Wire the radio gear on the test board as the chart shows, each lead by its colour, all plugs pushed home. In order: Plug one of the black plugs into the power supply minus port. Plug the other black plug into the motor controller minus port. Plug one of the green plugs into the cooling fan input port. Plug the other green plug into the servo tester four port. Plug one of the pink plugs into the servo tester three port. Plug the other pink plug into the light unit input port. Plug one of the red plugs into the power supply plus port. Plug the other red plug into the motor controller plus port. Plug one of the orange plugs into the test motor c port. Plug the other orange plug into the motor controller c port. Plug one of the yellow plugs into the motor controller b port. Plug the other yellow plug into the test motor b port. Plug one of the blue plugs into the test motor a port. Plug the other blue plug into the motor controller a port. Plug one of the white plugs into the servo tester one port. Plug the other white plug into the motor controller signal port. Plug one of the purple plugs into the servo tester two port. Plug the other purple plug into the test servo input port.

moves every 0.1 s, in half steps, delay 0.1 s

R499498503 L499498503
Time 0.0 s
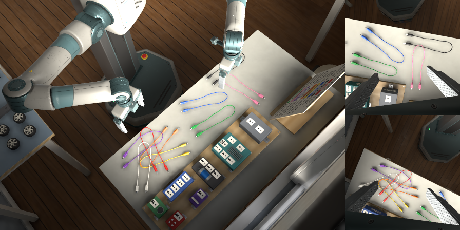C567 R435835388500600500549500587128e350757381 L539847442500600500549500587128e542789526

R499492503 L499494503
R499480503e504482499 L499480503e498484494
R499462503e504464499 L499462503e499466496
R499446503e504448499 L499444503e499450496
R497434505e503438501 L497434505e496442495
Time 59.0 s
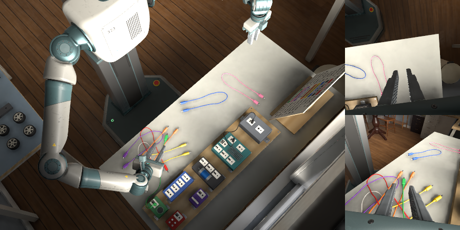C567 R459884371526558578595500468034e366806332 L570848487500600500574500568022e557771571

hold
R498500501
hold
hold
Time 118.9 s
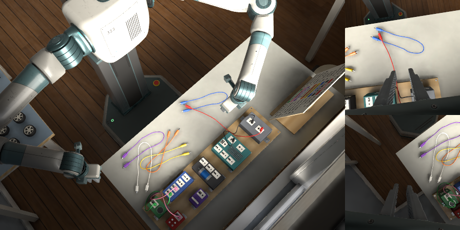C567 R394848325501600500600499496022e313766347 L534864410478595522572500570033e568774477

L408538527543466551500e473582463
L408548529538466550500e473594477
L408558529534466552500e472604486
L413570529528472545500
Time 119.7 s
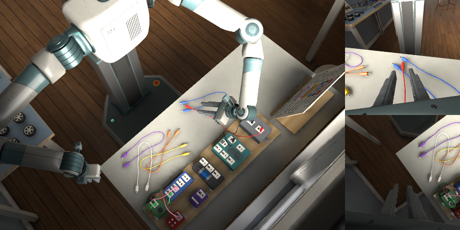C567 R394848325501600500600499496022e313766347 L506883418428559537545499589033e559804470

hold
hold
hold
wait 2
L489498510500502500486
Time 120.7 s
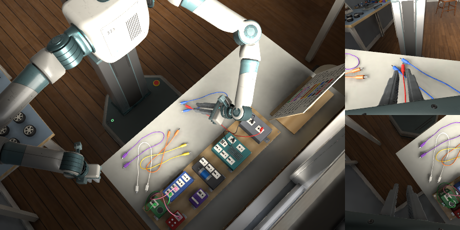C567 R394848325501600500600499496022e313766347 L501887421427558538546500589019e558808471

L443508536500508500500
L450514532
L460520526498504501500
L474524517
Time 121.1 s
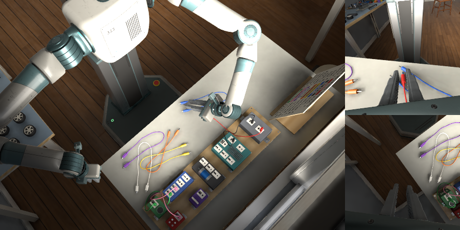C567 R394848325501600500600499496022e313766347 L491888426430558541550500587019e558809472

L487522511
L495518504
L501512502
L503508501
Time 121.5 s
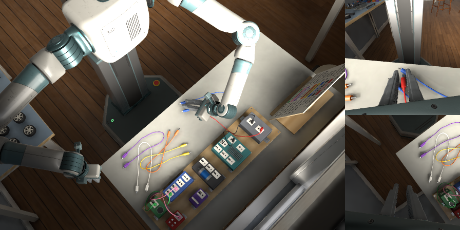C567 R394848325501600500600499496022e313766347 L488892428430558541551500586019e556812473

L506506500
L509504497
L511502494
L513502494
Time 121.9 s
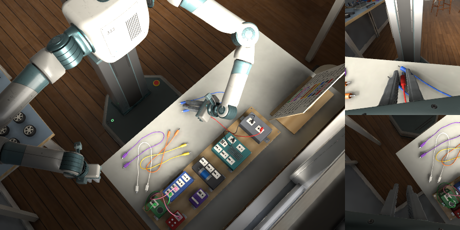C567 R394848325501600500600499496022e313766347 L489894428430558541551500586019e556813472

L513502494
L513502494
L511502496
hold
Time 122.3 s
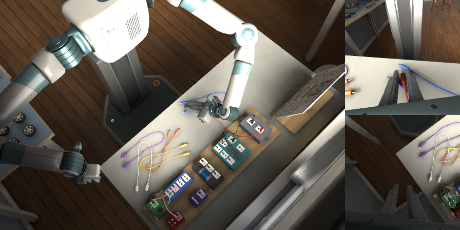C567 R394848325501600500600499496022e313766347 L490894427430558541551500586019e555813471

hold
hold
L503500501501500497507
L501496502
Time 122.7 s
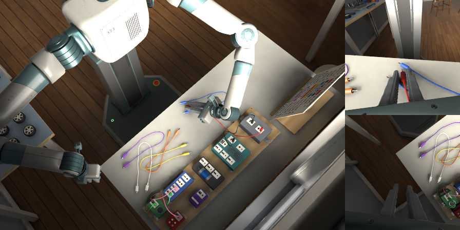C567 R394848325501600500600499496022e313766347 L491894426430558541551501586019e555813471

hold
hold
hold
hold
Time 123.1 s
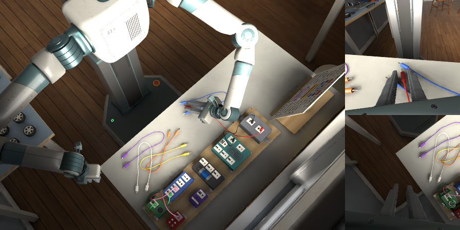C567 R394848325501600500600499496022e313766347 L491893426430558542551500586026e555813471

hold
hold
L503498501498500501500
L504498501
L506498500
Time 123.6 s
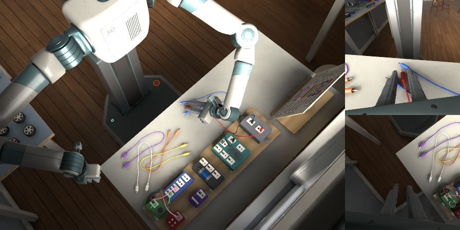C567 R394848325501600500600499496022e313766347 L491893426430558542551500586026e555813471

L506498500500500500492
hold
hold
L501498502
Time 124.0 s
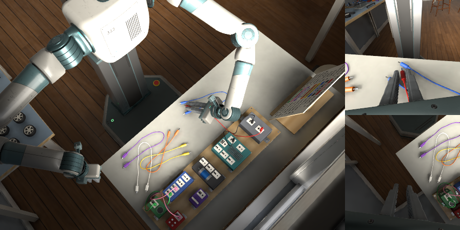C567 R394848325501600500600499496022e313766347 L492893426430558541551500586018e555813471

hold
L499500503500498500500
L495502504500494500500
L496504506
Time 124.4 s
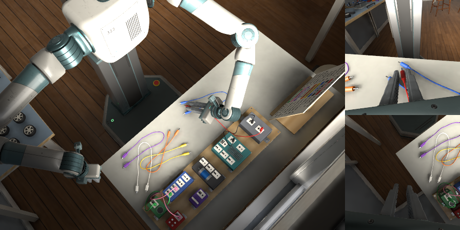C567 R394848325501600500600499496022e313766347 L492893426430558541551500586018e555813471

L496504506
hold
hold
hold
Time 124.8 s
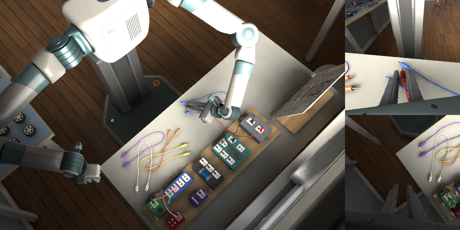C567 R394848325501600500600499496022e313766347 L491894426429558540549500587018e556813472

hold
L501500502498500501482
hold
hold
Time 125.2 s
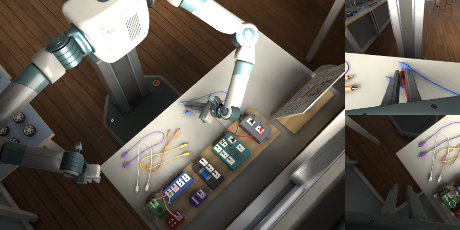C567 R394848325501600500600499496022e313766347 L491894426429558540549500587011e556813472

hold
hold
hold
L503478501499502496500e508476493
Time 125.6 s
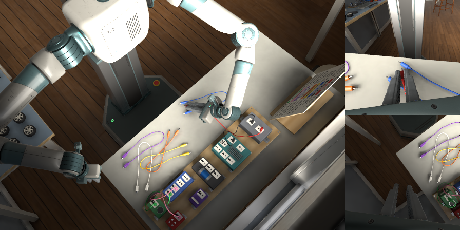C567 R394848325501600500600499496022e313766347 L491894426429558539549501587011e556813472

L506454498495506491500
L520422483487514479500
L534404470482520470500
L555404450474526460500
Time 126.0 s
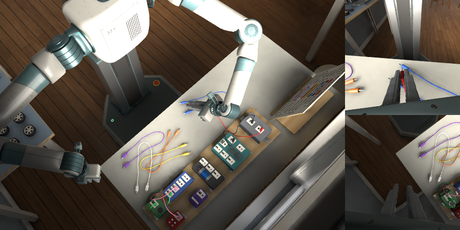C567 R394848325501600500600499496022e313766347 L493886424435565540553501585011e558807471

L569420437468528456500
L583440426464530455500e502402455
L589456419460532457500e497412461
L593464418458532457500e499418473
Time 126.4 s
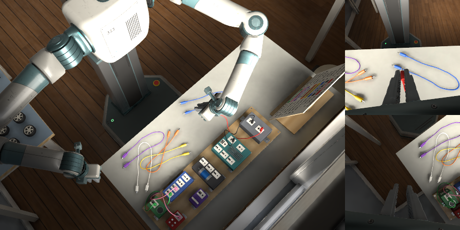C567 R394848325501600500600499496022e313766347 L505873413461585534566501575011e561789466

L592470416454532458500
L590472417452534459500
L590472417451534462500
L588472417447532463500
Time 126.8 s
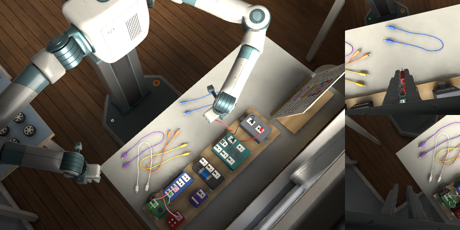C567 R394848325501600500600499496022e313766347 L521868398488598515580501560011e562777463

L588474417446532465500e517470532
L586476418443532469500
L584480419442534471500
L583492419441534476500
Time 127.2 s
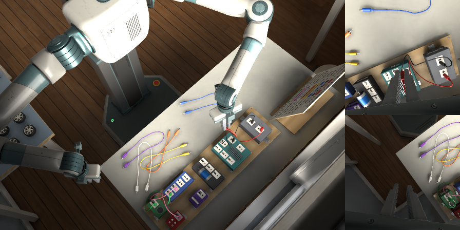C567 R394848325501600500600499496022e313766347 L536864384508598484590500543011e564771467

L581510422440534478500
L571536434447528482500e514568554
L555560450458522487500e505576540
L535566471472514493500e499566522
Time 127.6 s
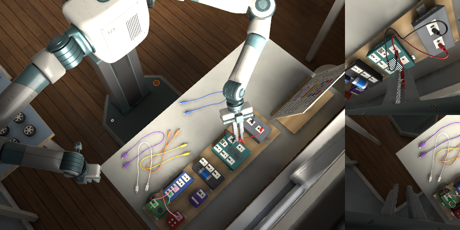C567 R394848325501600500600499496022e313766347 L549867370513587452597500526011e568777477

L517558488
L506536498
L503516501
hold
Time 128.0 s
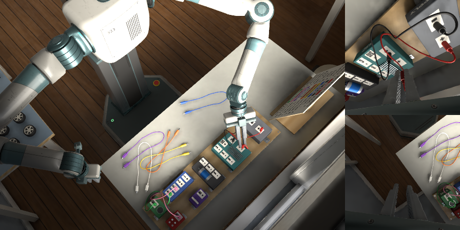C567 R394848325501600500600499496022e313766347 L552876367513582444598500521011e568786480

hold
hold
L499500503
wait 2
L499500504
hold
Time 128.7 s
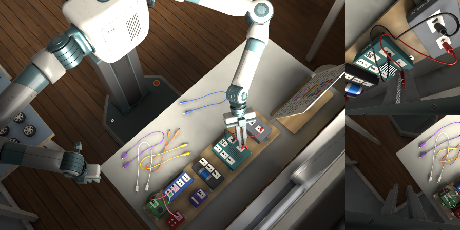C567 R394848325501600500600499496022e313766347 L552876367513582444598500521011e567787480

hold
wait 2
L499502503
L501506502
L501510502
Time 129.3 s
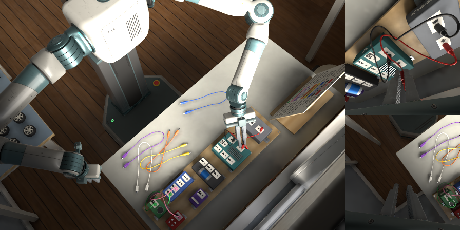C567 R394848325501600500600499496022e313766347 L552877367513582444598500521011e567787480

L501512502
L499514503
L499514503
L499514503
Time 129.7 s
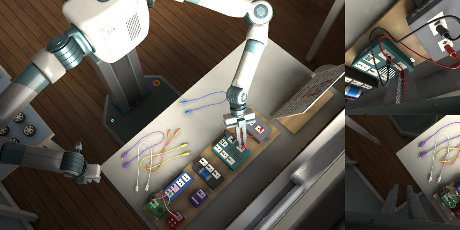C567 R394848325501600500600499496022e313766347 L552879367513582444598500521011e567789480

L499512503
L501516502
L501518502
L501518502
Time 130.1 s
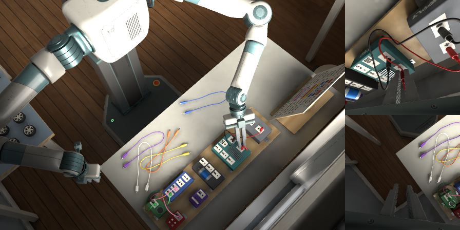C567 R394848325501600500600499496022e313766347 L552881367513581443598500521011e567791480

L499520504500500500500
L499526504
L499530504
L499534504
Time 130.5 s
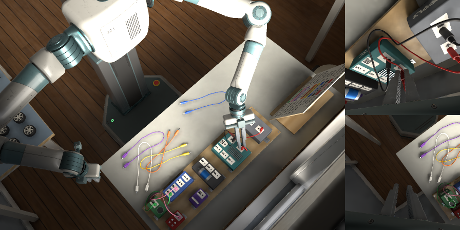C567 R394848325501600500600499496022e313766347 L552882367513580442598499521011e566792480

L501500502503500501500
hold
hold
hold
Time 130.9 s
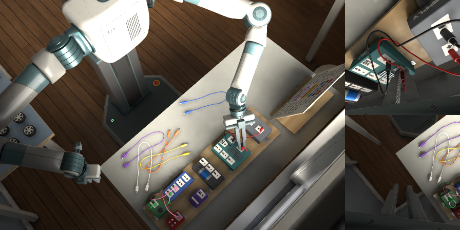C567 R395849325501600500600499496022e313766347 L552883367512581443598500521011e566793480

hold
hold
L499492504500500500500
hold
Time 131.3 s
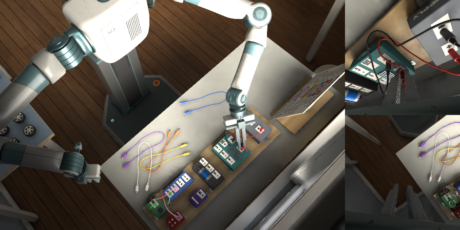C567 R394848325501600500600499496022e313766347 L552883367513581443598500521011e566792480

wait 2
L499496504
hold
L499496504500500500500
hold
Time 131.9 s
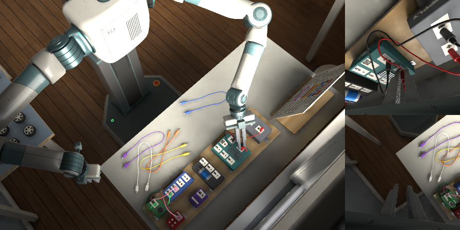C567 R394848325501600500600499496022e312766347 L552883367513581443598500521011e566792480

L499498503
hold
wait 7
L501498502500500500510
hold
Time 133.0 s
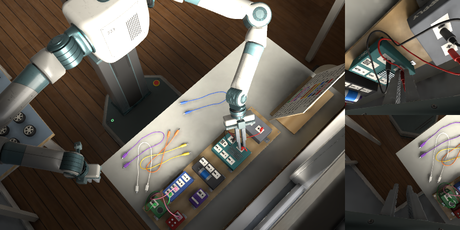C567 R394848325501600500600499496022e313766347 L552883367513582444598500521011e566792480

hold
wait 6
L501496504
hold
hold
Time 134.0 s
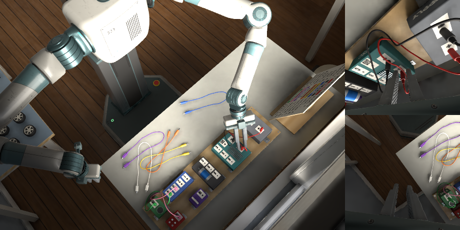C567 R394848325501600500600499496022e313766347 L553883367513582444598500521021e566792479

hold
R517504513506502500512 L496480514
R537512528515504499500 L494460525
R567522547527506499500e570486451 L491430541
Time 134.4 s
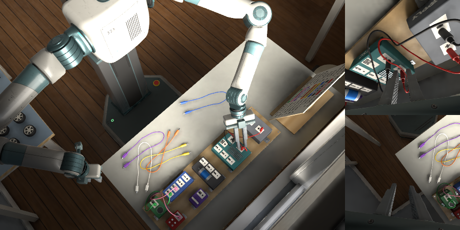C567 R396849326501600502600499496034e313766346 L552881368513582444598500521021e567792480

R589532565537508498500 L493412559500498500500
R608536576543508496500 L498408587505488503500
R616540581545510495500 L505418614512474504500e523444575
R619540582547510495500 L514434635517464507500e519448576
